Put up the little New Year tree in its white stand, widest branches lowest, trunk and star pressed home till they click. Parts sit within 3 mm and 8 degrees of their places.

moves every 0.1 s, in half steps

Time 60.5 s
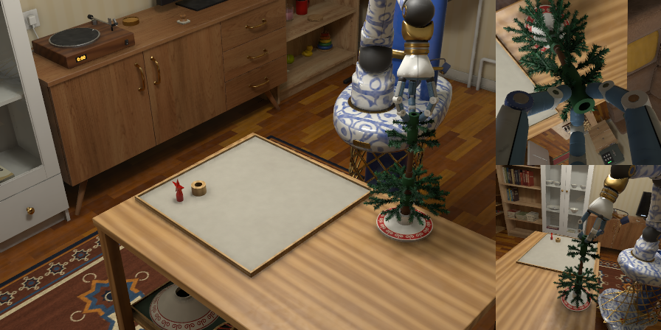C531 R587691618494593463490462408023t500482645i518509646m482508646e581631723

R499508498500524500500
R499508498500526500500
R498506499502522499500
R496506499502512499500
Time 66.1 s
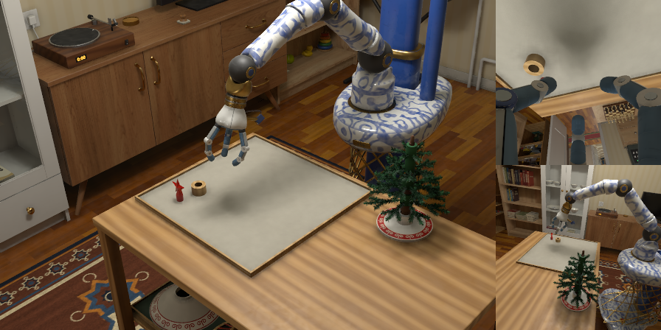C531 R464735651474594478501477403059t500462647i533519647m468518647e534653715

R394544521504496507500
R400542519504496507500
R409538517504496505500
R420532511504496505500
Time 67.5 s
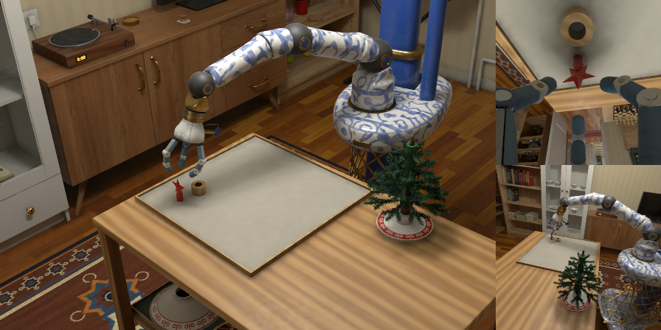C531 R434747658470593480507482402059t500462647i533519647m468518647e516677713

R492520494t500505500i496498500m505498500
R489538491
R487550489t500505500i496498500m504498500
R485554490t500504499i495497499m505497499
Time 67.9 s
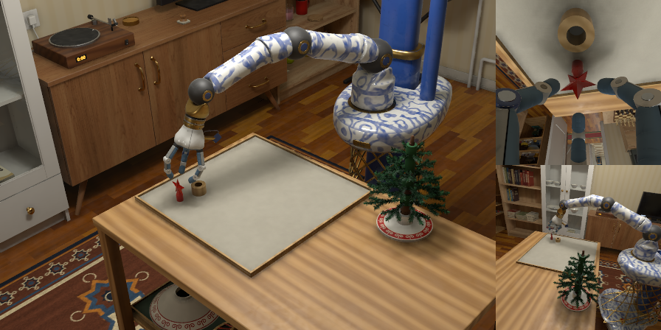C531 R434751657470593480507482402051t500467647i530517647m471517647e515680712

R485554490t500501500i498499500m501499500
R482554488
R485548490
R485542492
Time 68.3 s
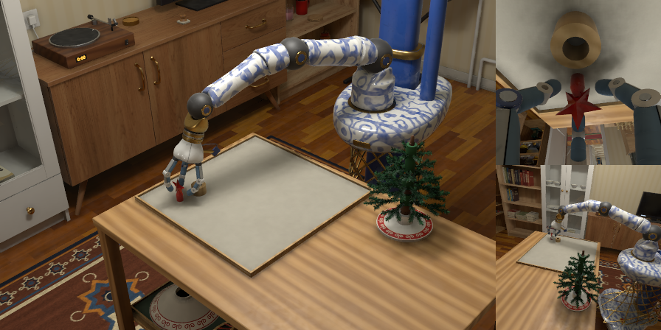C531 R432763656470593481507482402047t500468647i527516646m473515647e513688711

R487532491
R487526491
R488516493
hold
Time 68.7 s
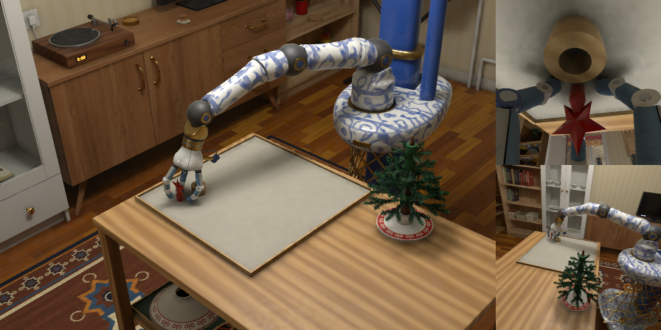C531 R432768656470593480507482402047t500468647i527516647m473515647e513692710

R490504494
hold
Rt500503500i498499500m502499500
Rt500508500i493496500m507496500
Rt500512500i490494500m510494500
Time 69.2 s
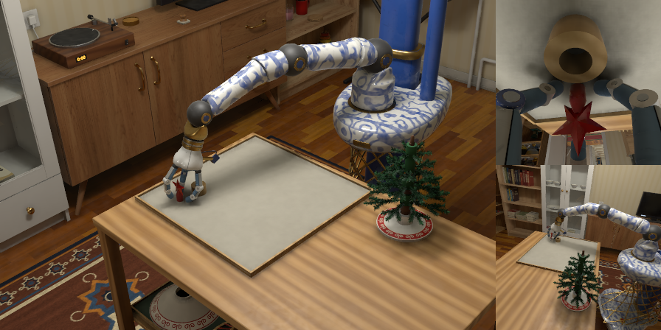C531 R432768656470593480507482402038t500473647i524514647m477513647e513692710

R490506494t500512500i490494500m511494500
Rt500512500i489494500m511494500
Rt500502499i497498499m503498499
R492504494t500506497i491495495m509494495
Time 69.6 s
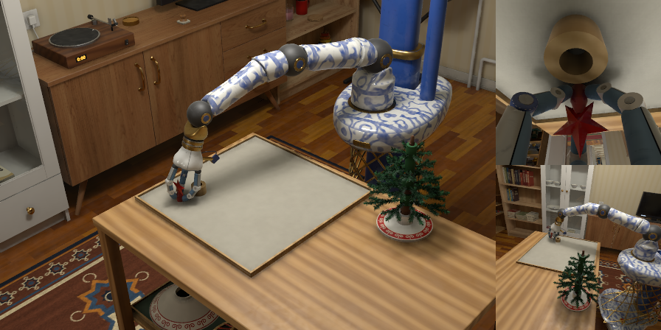C531 R431768656470593480507482402019t500483647i515509647m485509648e513692710

R492506494t500510494i487492492m514491491
Rt500511495m514492492
Rm512494493
Rt500510495
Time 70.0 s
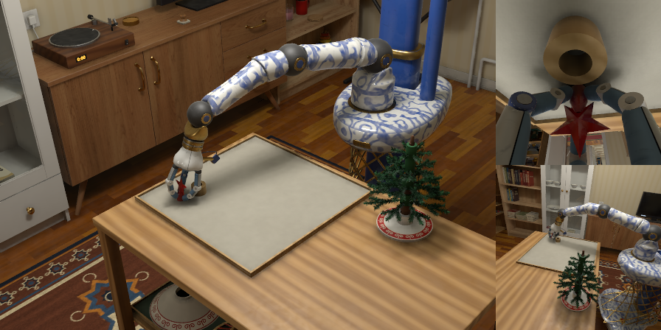C531 R432768656470593480507482402015t500484646i514508646m487507645e513692710

Ri487493493m511494494
hold
hold
hold
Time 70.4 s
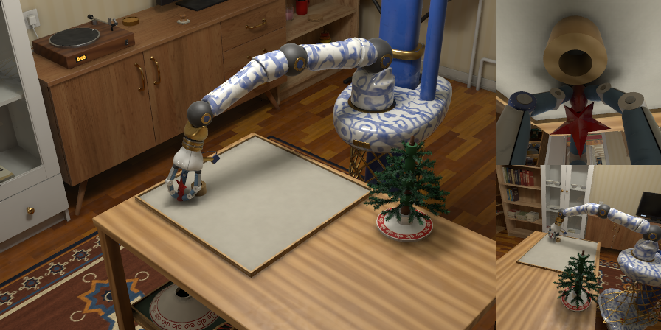C531 R432768656470593480507482402015t500484645i514508646m487507645e513692710

R490484492
R494464493
R506450490502498499500i488492493m511495495
R523446487502496499500
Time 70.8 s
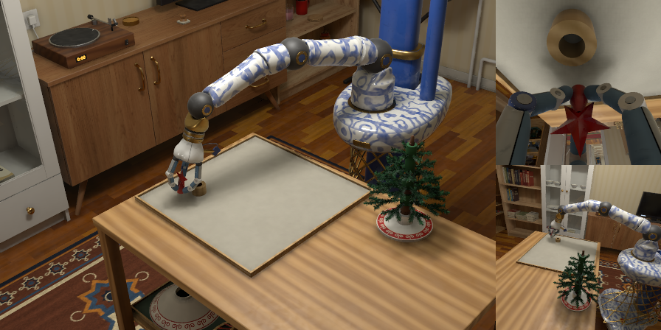C531 R434760655470593481508482402015t500484645i514508646m487507645e514687711

R552448484502492499500
R573452480501490498500
R587452476501488498500t500511495i487491492m512494494
R592452473501486498500t500512494i485490490m514493492
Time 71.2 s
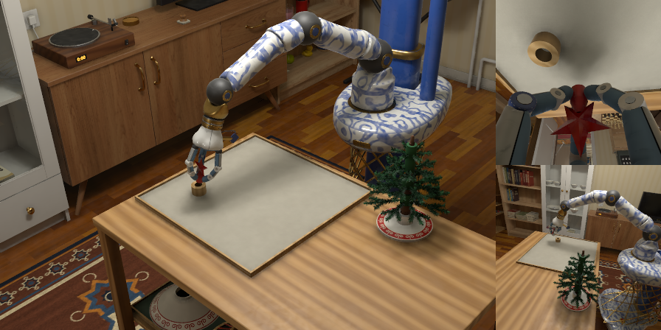C531 R450748651471593478516482403015t500484645i514508646m487507645e523668711

R596452474501486498500t500514493i483489489m516492491
R596452474503486497500t500515492i482488488m517491490
R596452474503486497500
R594452472501486498500
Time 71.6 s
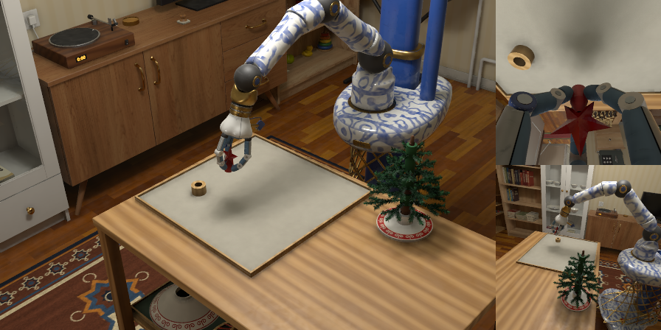C531 R472737646474594477525483405014t500485645i514507645m488507645e535653713

R596450472501486498500
R594452472501486498500
R595452474501486498500
R595452474503486497500
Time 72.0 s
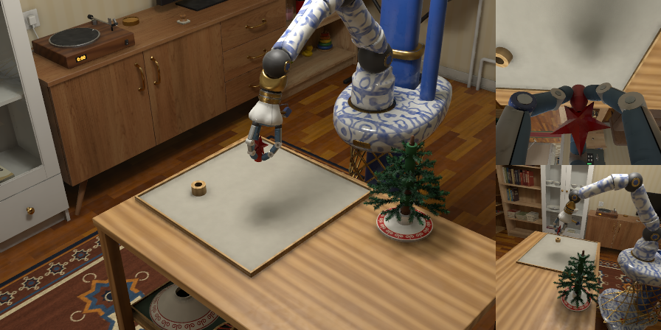C531 R490728641476594475534483407014t500485645i514507645m488507645e547642717

R594450472503486497500
R594452472501486498500
R596450474501486498500m516492491
R596450474501486498500t500512494i485490491m513494494
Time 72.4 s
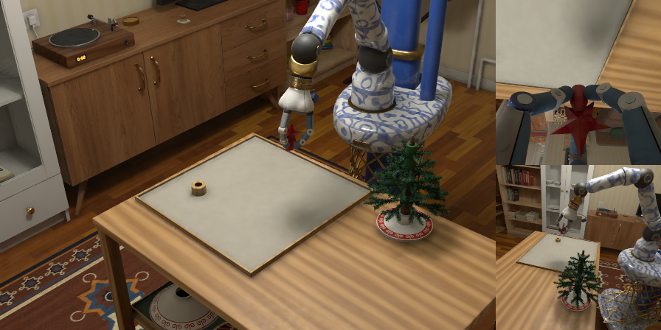C531 R511717635480594473543484411014t500485645i514507645m488507645e557636720

R596452474501486498500t500514493i483488489m515492492
R595452474501486498500t500515492i482488488m516492491
R596452474501486498500t500513493i484489490m514493492
R596456474501486498500t500512494i486490491m512494494
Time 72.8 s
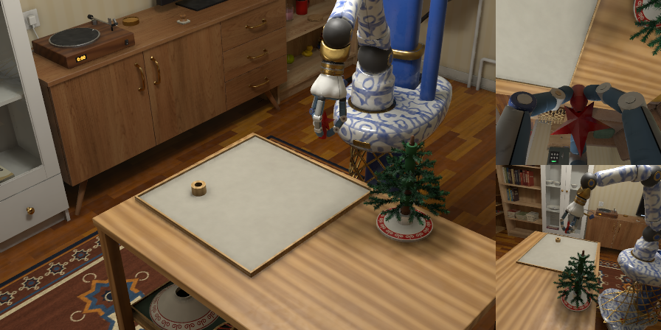C531 R535704629483595472552485416015t500485645i514507645m488507645e565633722

R600460473501484498500t500511495i487491492m510495495
R600466473501484498500
R602474470501486498500
R604480471501486498500t500510495i488491493
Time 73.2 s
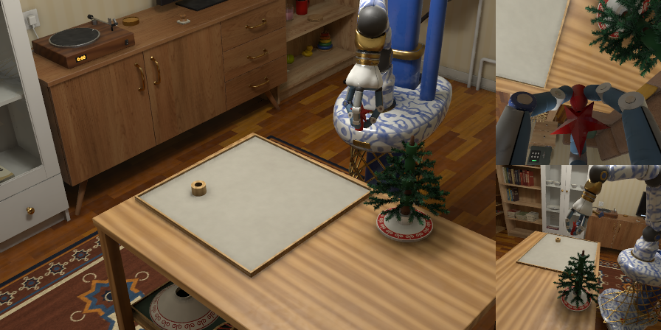C531 R558697623487595472561485422015t500484646i514507645m488507645e571632722

R604488471501484498500m509495495
R605492473499484498500
R595500474499486498500
R581504478501488498500
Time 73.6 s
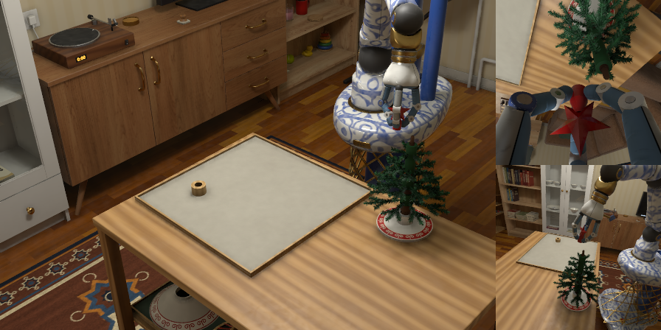C531 R577695618491595470568485428015t500484646i515507645m487507645e576633718

R558506484501492498500
R539506489499494498500
R517504495
hold
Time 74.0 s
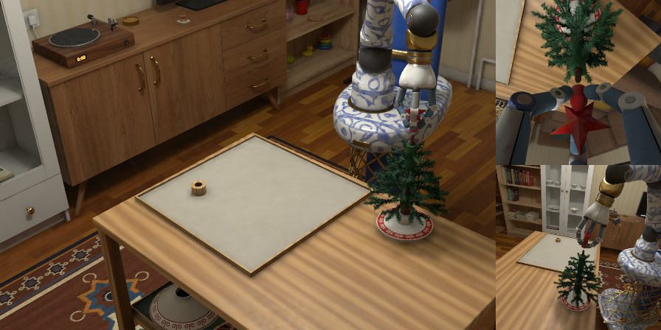C531 R587696616492595470571484431015t500484646i515507645m487507645e578634716

hold
hold
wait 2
R495506497504500499500
R497508497508500498500
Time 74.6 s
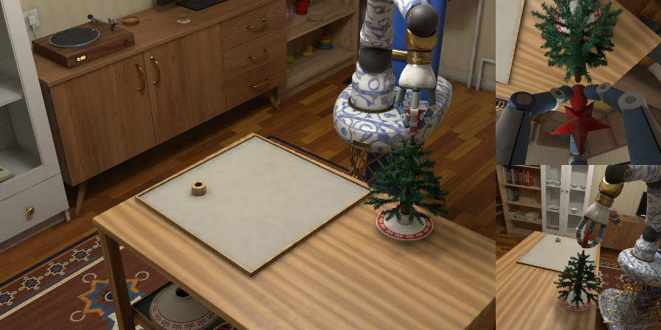C531 R587696616493595471571484431015t500484646i515507645m487507645e578635715

R497510497510498497500
R495508497507498496500
R493510498507500496500
R493510498510500497500
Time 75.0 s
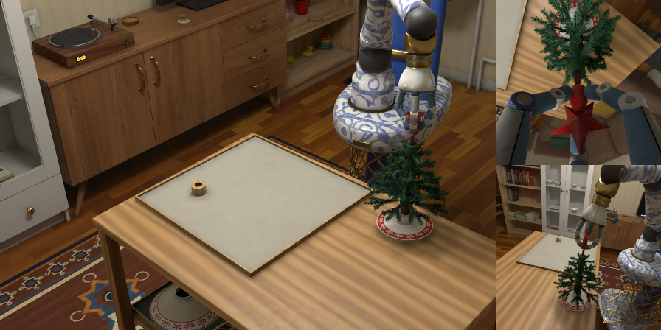C531 R587697616495597477571487431015t500484646i515507645m487507645e577637711

R495510497510500497500
R495510497510500497500
R495508497507500496500
R497512497507500496500
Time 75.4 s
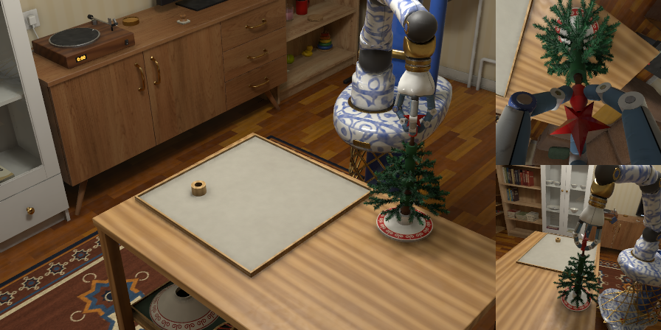C531 R587699615497598483571490430015t500484646i515507645m487507645e576640707

R496516499t501511494i487491492m508495496
R496522499
R496516499502500499500
hold
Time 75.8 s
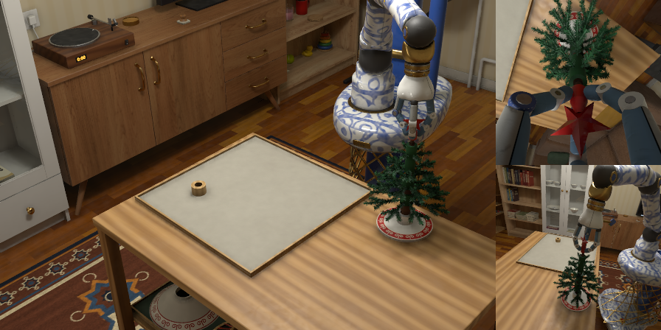C531 R587701616498599485571491430015t500484645i514507645m487507645e576641706

hold
Rt501513494i485490491m511494494
Rt501515492i483488489m514492492
R496510499t501513493i484489490m512494493
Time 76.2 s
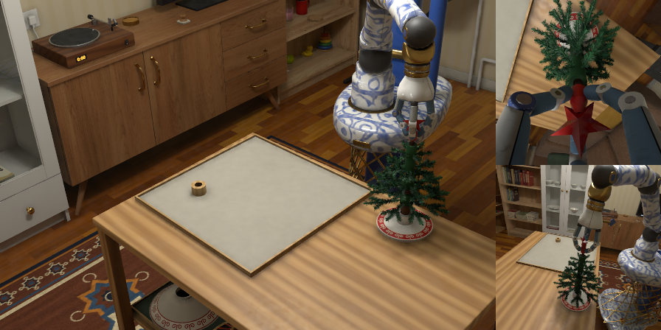C531 R587702615498599486571491430015t500484645i514507645m487507645e576641705

R496516499t501515492i483488488m514493492
R495518497t501513493i484490490m511494494
R495518497t501511495i487491492m507496497
R497518497t501512494i485490491m510495495
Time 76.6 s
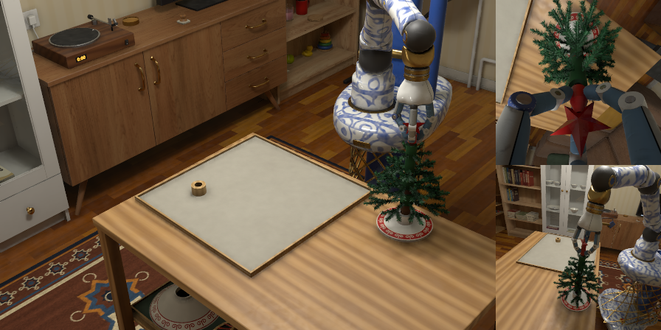C531 R587704615498599486571491430015t500484645i515507645m488507645e575641705

R498518499t501514493i483489489m512493494
R495522497t501516492i481488488m514492492
R495524497t501515492
Rt501515492
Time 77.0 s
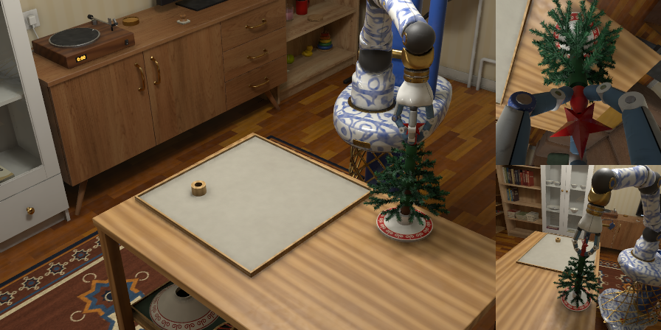C531 R587705616498599485571491430014t500485645i514507645m488506645e575641706

R496522495t500514493i481490489m517491489
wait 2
R496514495
R496508495
R496504495
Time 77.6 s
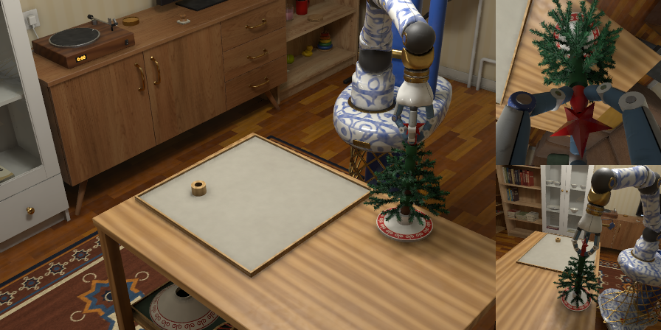C531 R587705616498599486571491430014t500485645i514508645m488506644e575641705

R497500497
R495498497
hold
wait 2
R496502501
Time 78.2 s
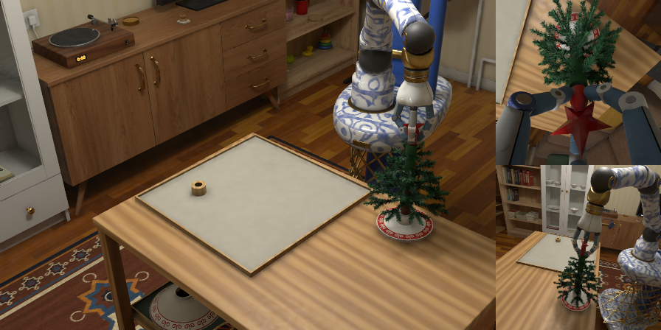C531 R587705615498599486571491430014t500485645i514508645m488506644e575641705

hold
hold
hold
R497500497t500513494i482491490m515492491
Rt500506497i492496496m507496496
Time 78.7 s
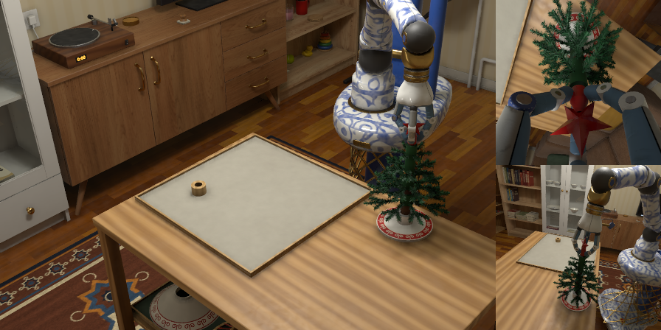C531 R587705616498599486571491430014t500485645i514508645m488506644e575641705

Rt500500499i500500501m500501500
R498500499500502500500t500499500i501501500m499501500
Rt500499500i501501500m499501500
Rt500499500i501501499m498501500
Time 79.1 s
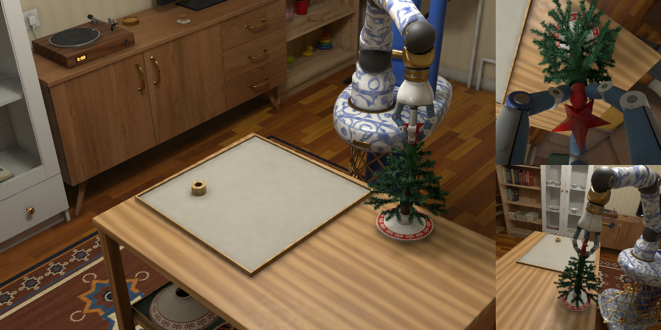C531 R587704615498599486570491429019t500482646i517509646m487507645e576641705

R496504499t500497499i502502499m497502500
R496500499t500489500i509506500m490506501
R496484501t500483501i513509501m485509502
R497466503t500481501i516510501m481511501
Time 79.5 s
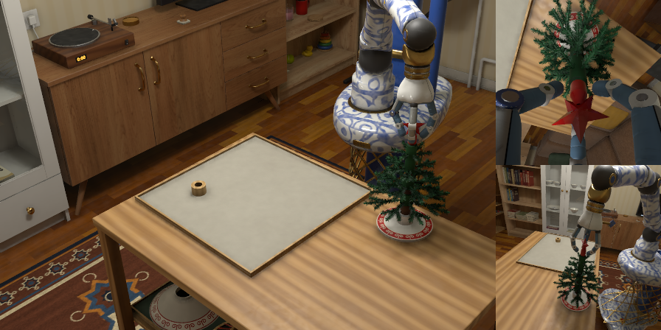C531 R587703615498599486570491429038t500472646i524513646m478512646e576641705

R497450505t500482501i517510501m481511501
R498442507t500482500i517510500m482511500
R497440518500498500500t500488500
R497444534i506504500
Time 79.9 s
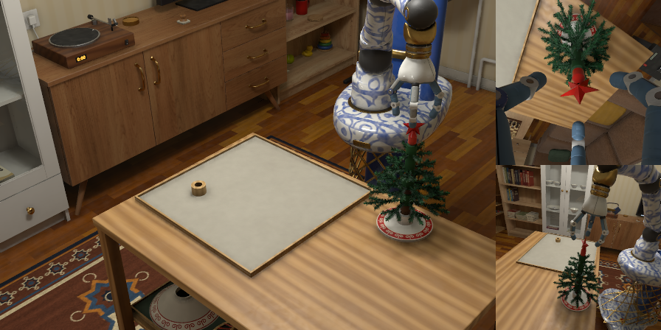C531 R587690617498599485571491430083t500450646i543525647m458525647e576640707

R495450557
R495458574
R496466578
R496474568
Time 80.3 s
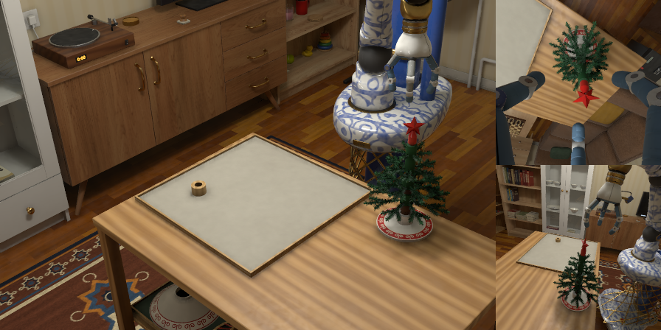C531 R587681631498599485571491430088t500448646i545526647m455526646e577632721

R495482551
R497488534
R496496516
hold
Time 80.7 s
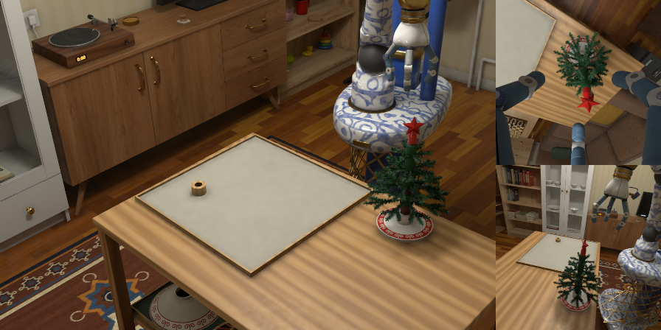C531 R587677640498599485571491430088t500448646i545526647m455526646e579629729

hold
R496504499
hold
hold
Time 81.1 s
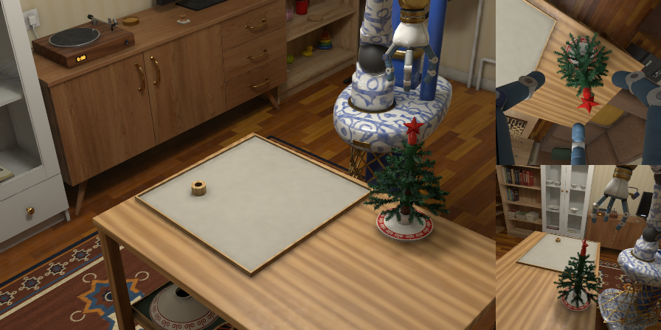C531 R587677640498599485571491430088t500448646i545526647m455526646e579629729

hold
hold
hold
hold
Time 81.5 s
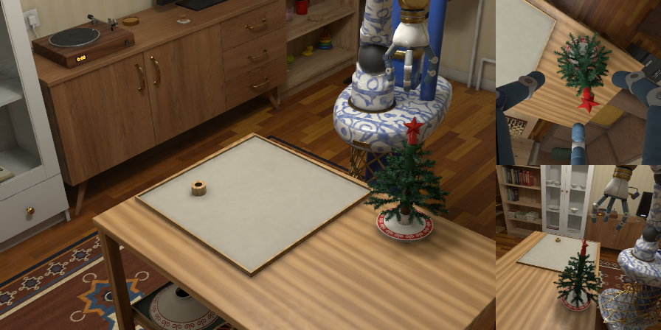C531 R587677640498599485571491430088t500448646i545526647m455526646e579629729

done
